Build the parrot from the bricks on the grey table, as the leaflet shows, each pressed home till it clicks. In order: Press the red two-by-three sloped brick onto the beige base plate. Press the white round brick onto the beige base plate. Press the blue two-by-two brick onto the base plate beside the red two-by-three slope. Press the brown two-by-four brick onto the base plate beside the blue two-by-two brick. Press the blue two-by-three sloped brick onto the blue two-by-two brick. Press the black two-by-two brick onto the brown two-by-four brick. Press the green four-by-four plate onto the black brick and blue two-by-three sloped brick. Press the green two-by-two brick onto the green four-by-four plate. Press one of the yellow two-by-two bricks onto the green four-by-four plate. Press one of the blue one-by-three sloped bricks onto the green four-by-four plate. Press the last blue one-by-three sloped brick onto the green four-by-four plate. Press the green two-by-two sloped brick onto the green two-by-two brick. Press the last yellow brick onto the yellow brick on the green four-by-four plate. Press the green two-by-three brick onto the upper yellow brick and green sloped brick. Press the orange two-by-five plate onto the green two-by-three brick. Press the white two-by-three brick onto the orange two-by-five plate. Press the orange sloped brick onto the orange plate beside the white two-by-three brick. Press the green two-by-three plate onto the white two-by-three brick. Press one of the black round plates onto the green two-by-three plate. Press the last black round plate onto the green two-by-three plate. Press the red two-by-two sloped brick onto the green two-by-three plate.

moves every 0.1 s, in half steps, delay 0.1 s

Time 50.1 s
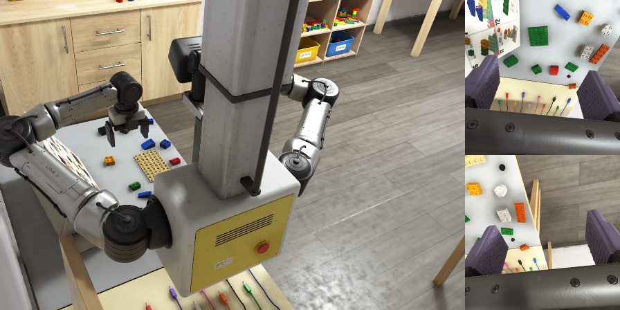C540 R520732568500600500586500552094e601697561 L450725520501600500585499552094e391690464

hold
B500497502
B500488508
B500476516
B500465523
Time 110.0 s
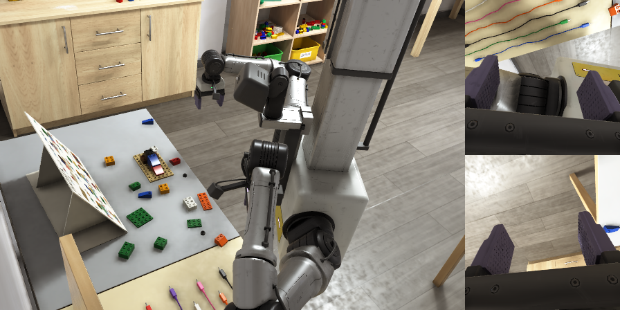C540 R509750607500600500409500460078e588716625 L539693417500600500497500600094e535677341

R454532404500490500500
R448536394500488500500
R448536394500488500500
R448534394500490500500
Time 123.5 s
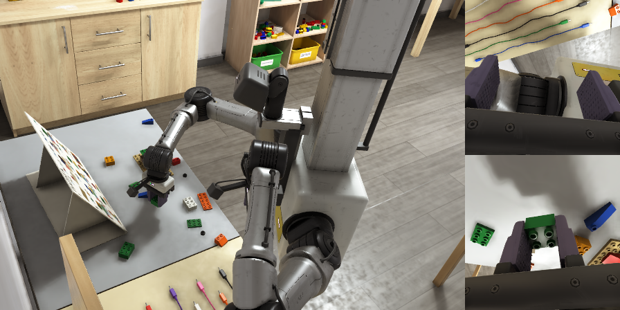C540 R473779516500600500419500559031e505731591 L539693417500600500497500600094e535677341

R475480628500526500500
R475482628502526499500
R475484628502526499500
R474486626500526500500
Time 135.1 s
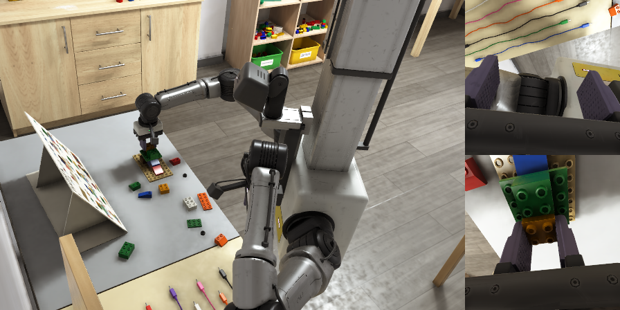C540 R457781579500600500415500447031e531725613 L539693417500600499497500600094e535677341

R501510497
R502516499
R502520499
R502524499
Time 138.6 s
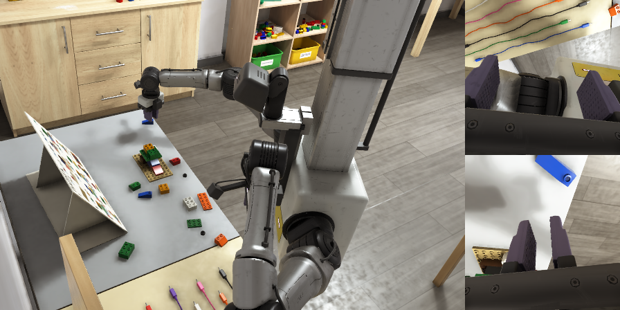C540 R453781627501600500578500563021e533725615 L539693417500600500497500600094e535677341

R496526540501588502500
R498524527503568501500
R498520516502546499500
R498512507500524500500
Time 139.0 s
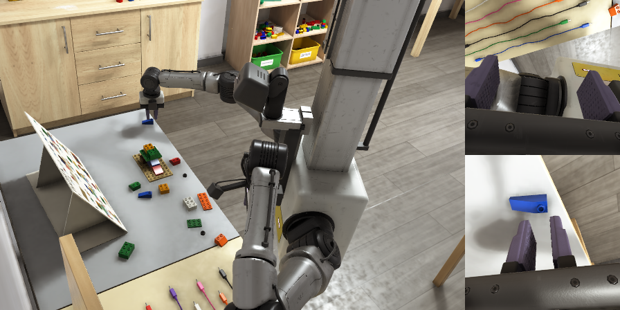C540 R453786634500600500599500516021e531728613 L539693417500600499497501600094e535677341

hold
hold
hold
R500514500
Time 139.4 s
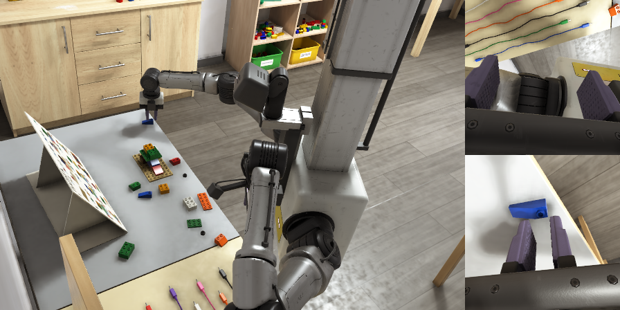C540 R453787634500600500599500513021e531728613 L539693417500600499497501600094e535677341

R500526500500500500480
R500526500
R500516500
hold
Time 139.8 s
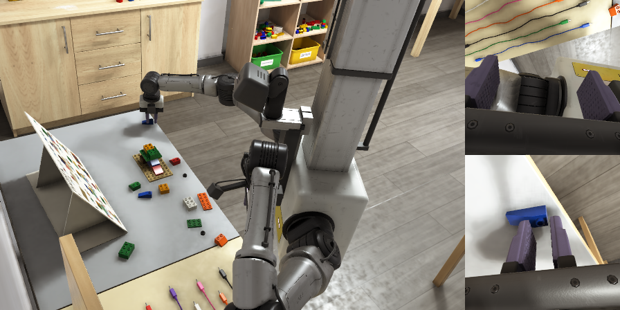C540 R453792634500600500599500513017e530730612 L539693417500600499497501600094e535677341

hold
hold
hold
hold
R500486500
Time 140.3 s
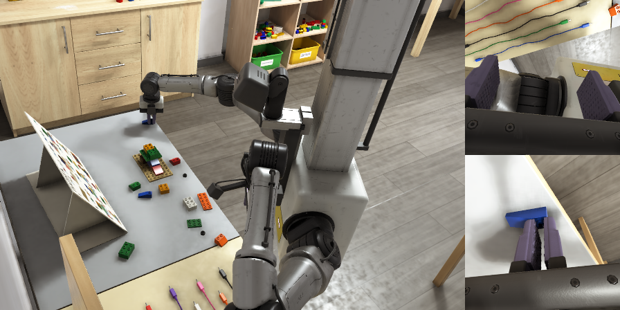C540 R453792634500600500599500513008e530730612 L539693417500600499497501600094e535677341

R500470496500494500500
R506456476500466500500e520474514
R513448452500434500500
R522446425500410500500
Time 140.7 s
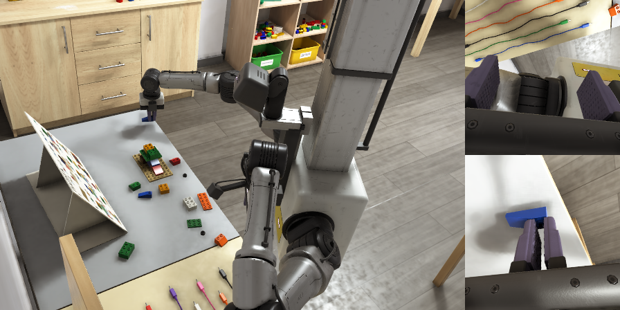C540 R454783629500600500593500537008e534726615 L539693417500600500497500600094e535677341

R526450406499398498500
R526454397499394498500
R527458395497392499500
R527462395497392499500e511484506
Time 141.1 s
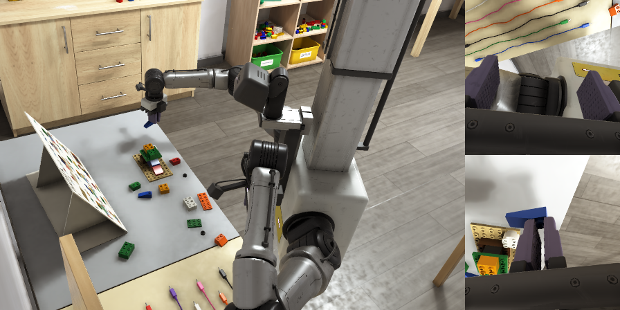C540 R460773608500600500542500591008e541723618 L539693417500600499497501600094e535677341

R527466395500392500500
R527472399500400500500
R524480409499410498500
R519490428499428498500
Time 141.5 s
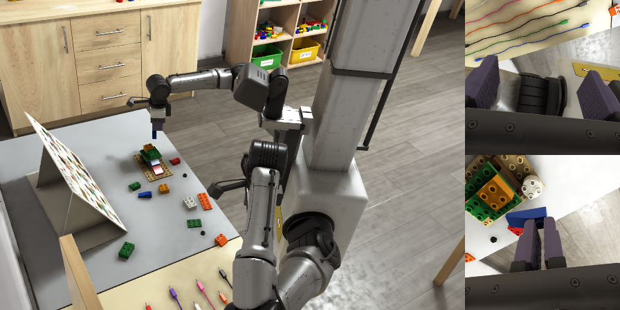C540 R465767587500600501471499596008e541721618 L539693417500600499497501600094e535677341

R512500448498446501500
R506512472498470501500
R503518490
R500518500
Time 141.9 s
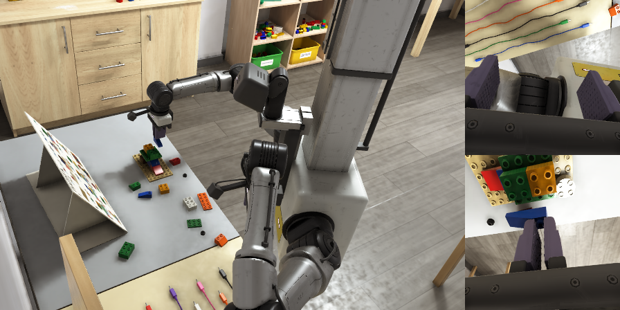C540 R467769580500600500447500585008e540722618 L539693417500600499497501600094e535677341

R500516500
R500512500
R500508500
hold
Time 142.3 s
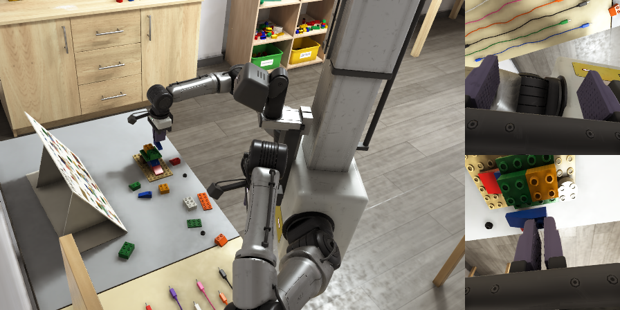C540 R467772580500600500448500585008e540722618 L539693417500600499497501600094e535677341

hold
hold
R500512500
R500524500
R499526498
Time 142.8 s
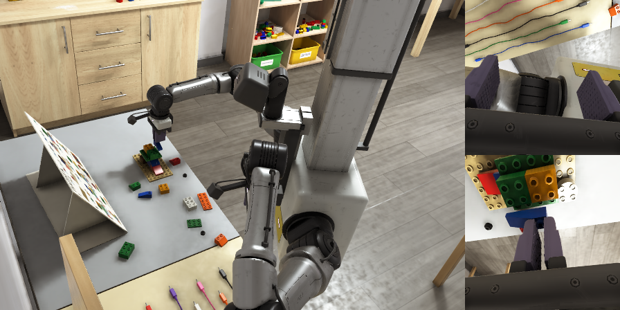C540 R467773580500600500448500585008e540723618 L539693417500600500497500600094e535677341

R499518498
R497514499
R498512501
R500508500
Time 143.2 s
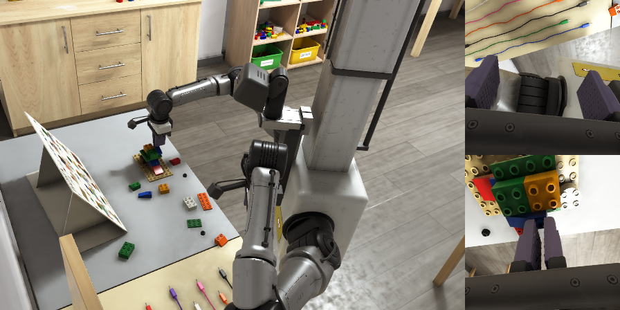C540 R467777580500600500448500585008e539724617 L539693417500600499497500600094e535677341

R500506500
R500508500
R500510500
R500512500502500499500
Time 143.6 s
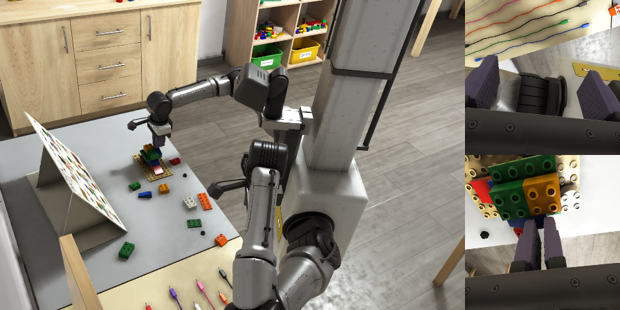C540 R467778580500600499448500585008e539725617 L539693417500600500497500600094e535677341

R500514500
hold
hold
R502504499
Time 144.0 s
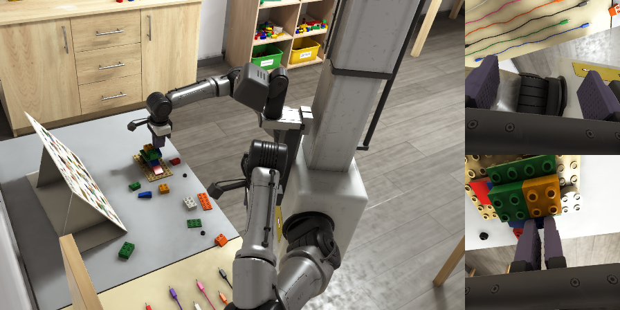C540 R467779580500600500448500585008e539725617 L539693417500600500497500600094e535677341

R502500499502500499524
R502498499
hold
R498498501500500500500
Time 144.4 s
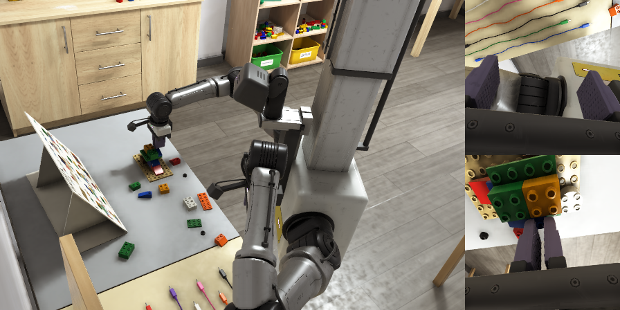C540 R467779580500600500448500585008e539725617 L539693417500600499497501600094e535677341

hold
hold
hold
hold
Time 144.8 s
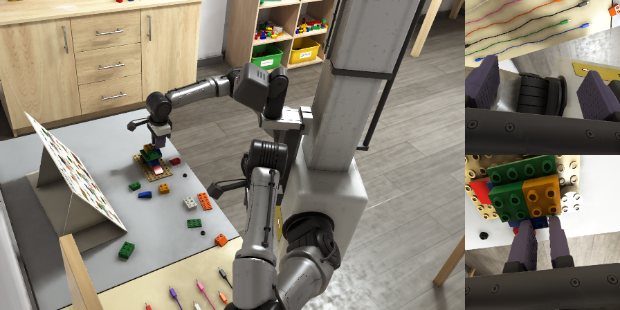C540 R467779580500600500448500585027e539725617 L539693417500600499497501600094e535677341

hold
hold
R502502499
R504504499
R508508499500498500500
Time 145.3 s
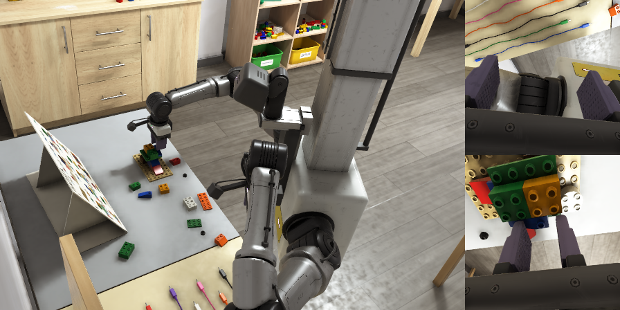C540 R467779580500600500448500585032e539725617 L539693417500600499497501600094e535677341

R506512500
R502514499
R500512500
R500508500
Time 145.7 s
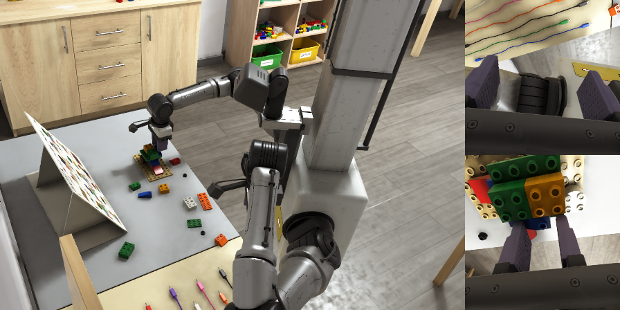C540 R468780580500600500447500585033e540725618 L539693417500600500497500600094e535677341

R500500500
R500492500e498488501
R500490500e497492499
Re500496500
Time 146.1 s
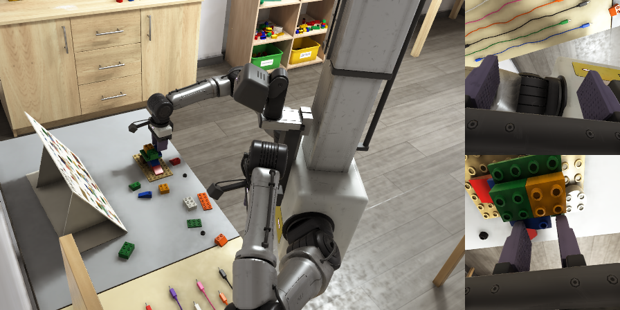C540 R468779580500600500447500585032e539724618 L539693417500600499497501600094e535677341

hold
hold
R500492500
R499482498500506500488
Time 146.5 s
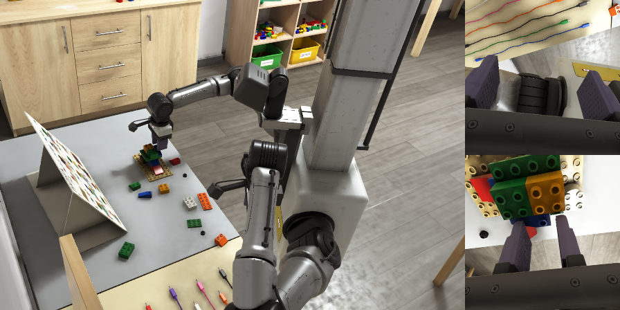C540 R468778580500600500447500585032e540724618 L539693417500600499497501600094e535677341

R499468486500530500500
R498460467500556500500
R496468441500578500500
R495486422500588500500
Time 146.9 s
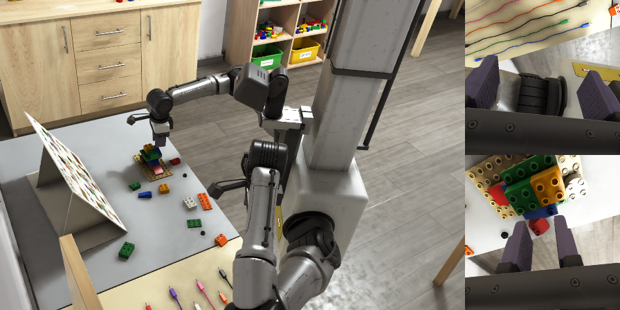C540 R467771573500600500480500598021e536723616 L539693417500600500497500600094e535677341

R495502412500594500500
R495512412500596500500e450508472
R494520414500596500500e449510468
R495524416498596501500e450516466
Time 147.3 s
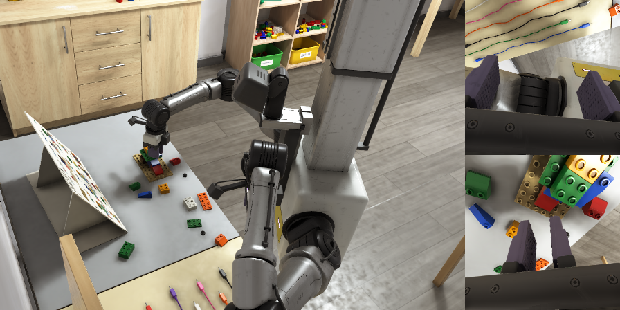C540 R466773555500600501547499588020e526725610 L539693417500600499497501600094e535677341

R496532418498594501500e451520463
R497536422500592500500
R496538431500588500500
R496540441498578501500
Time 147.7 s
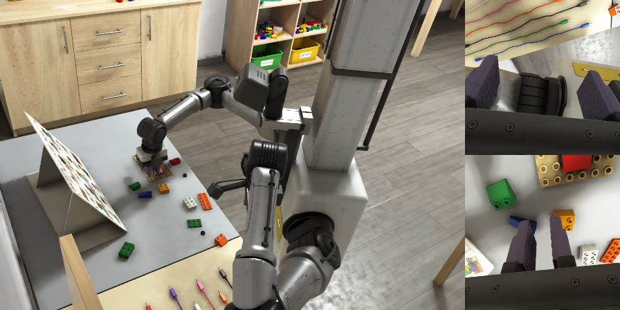C540 R465781538500600501592500540020e516730602 L539693417500600499497501600094e535677341

R497536460498560501500
R498528479500540500500
R500516494500520500500
hold
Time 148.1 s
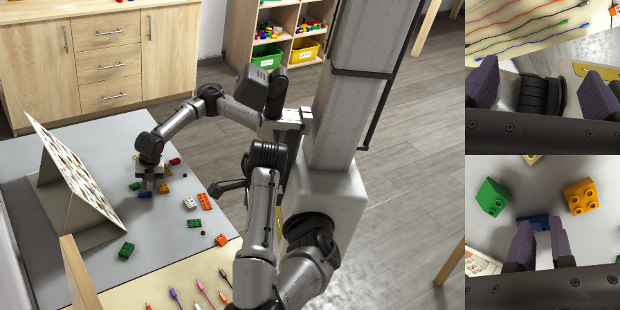C540 R465787532500600500600500509020e513734598 L539693417500600499497501600094e535677341

R500500500500502500500
hold
hold
R500514500
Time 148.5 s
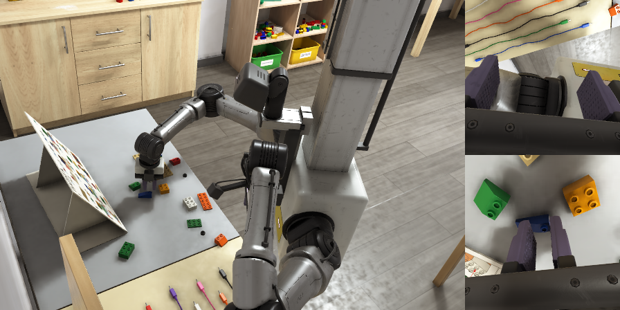C540 R465787532500600500600500508020e513735598 L539693417500600499497501600094e535677341

R501526502500500500480
R500526500
R500516500
R500508500
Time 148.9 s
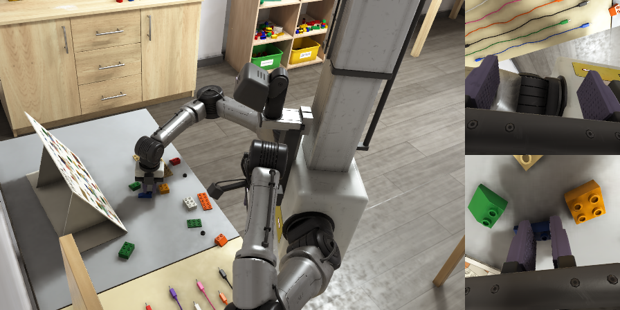C540 R465791532500600500600500508015e513737598 L539693417500600499497501600094e535677341

hold
hold
hold
R500472500
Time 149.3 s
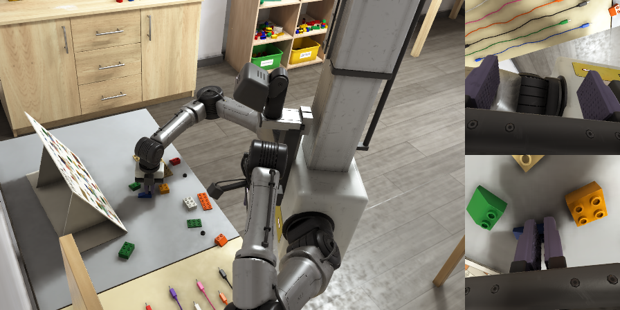C540 R465792532500600500600500508008e513737598 L539693417500600499497501600094e535677341

R499446503500494500500
R494442513500470500500e502466510
R491452525500444500500e508466516
R486458540500424500500e514470518
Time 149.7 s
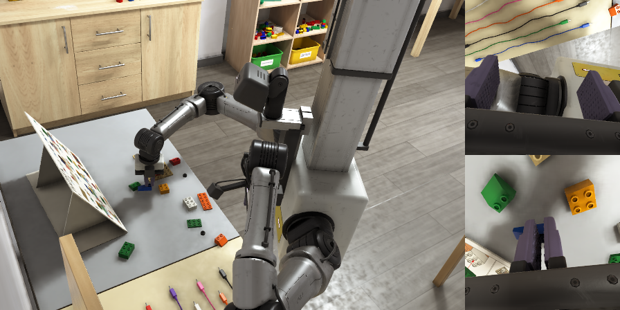C540 R464781535500600500596500528008e513731600 L539693417500600499497500600094e535677341

R482462552500414500500
R478464560500408500500
R477468563500408500500
R477470563500406500500
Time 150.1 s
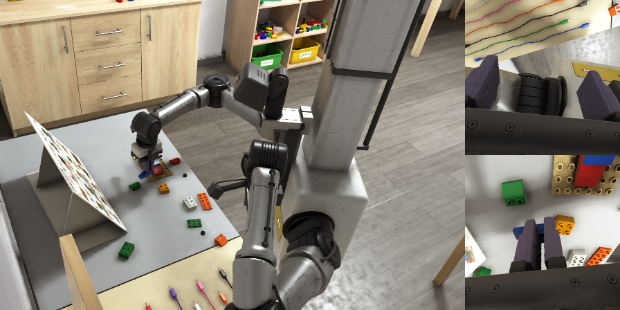C540 R460773547500600500559500581008e518726604 L539693417500600500497500600094e535677341

R477474563502406499500
R475476563500406500500e517478515
R475478563500408500500
R478482560500414500500
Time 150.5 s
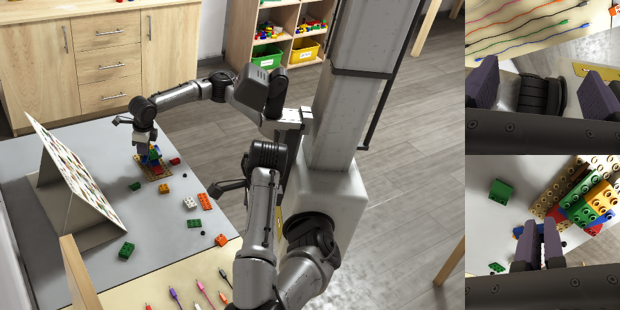C540 R455768560500600499495501600008e521722607 L539693417500600500497500600094e535677341

R480488553501424502500
R484498543501438502500
R488506530502454499500
R495514515502474499500
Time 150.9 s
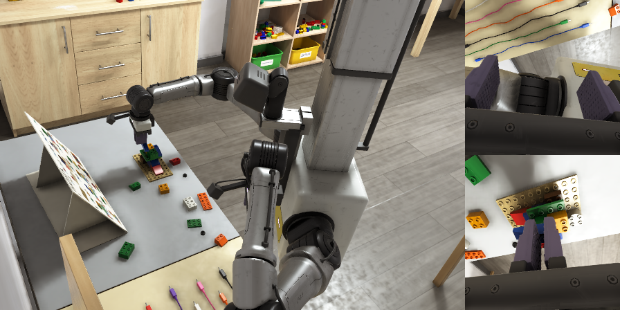C540 R451767570500600500451500587008e523722609 L539693417500600500497500600094e535677341

R500520504
R502520499
R500516500
R497510499
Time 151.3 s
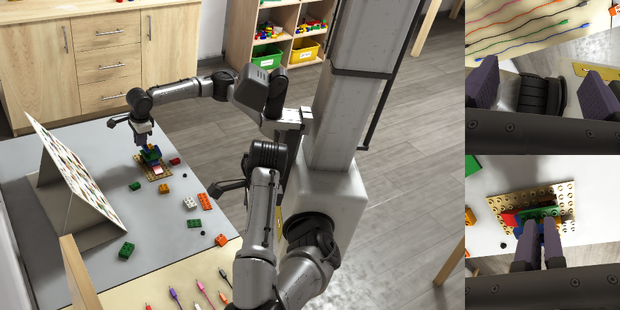C540 R451771570500600500448500585008e523724609 L539693417500600499497501600094e535677341

R499508498
R500504500
hold
hold
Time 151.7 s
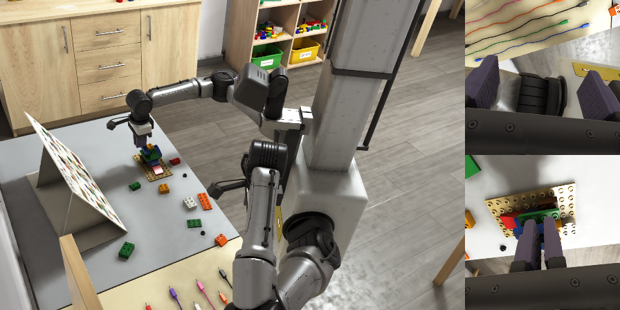C540 R451772570500600500448500585008e523724608 L539693417500600499497501600094e535677341

hold
R500512500
R502524499
R503526501
R503518501
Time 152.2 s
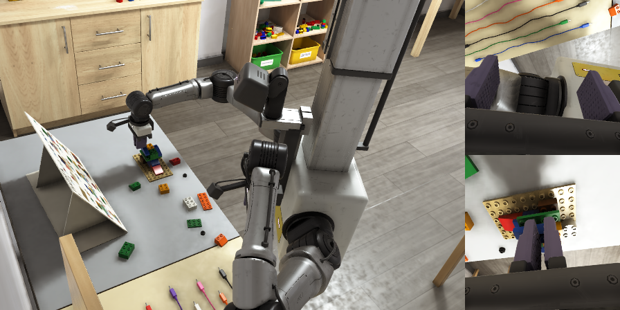C540 R451775570500600500448500585008e523725608 L539693417500600499497501600094e535677341

R503512501
R503510501
R500508500
R500508500
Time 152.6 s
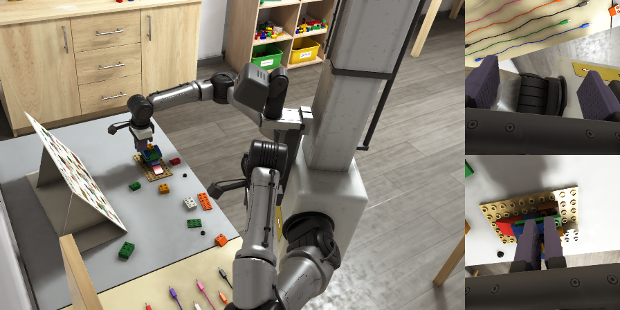C540 R452778571500600500448500585008e524726609 L539693417500600499497501600094e535677341

R500508500
R500510500
R500512500
R502512499
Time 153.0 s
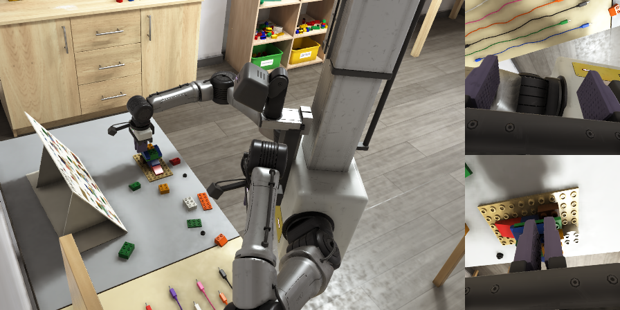C540 R451779571500600500448500585008e523727608 L539693417500600500497500600094e535677341

R502512499
R502510499
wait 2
R502504499
R502500499500500500524
R502498499
hold
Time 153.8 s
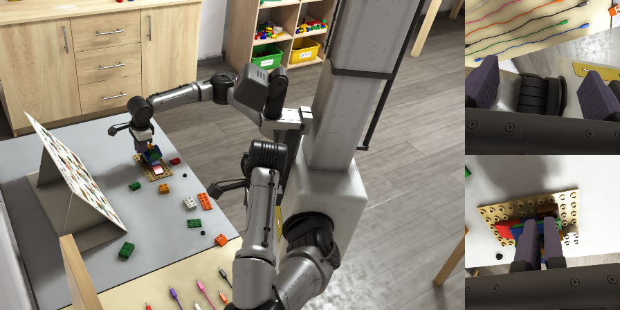C540 R452779571500600500448500585008e524727609 L539693417500600500497500600094e535677341

hold
hold
hold
R499500498
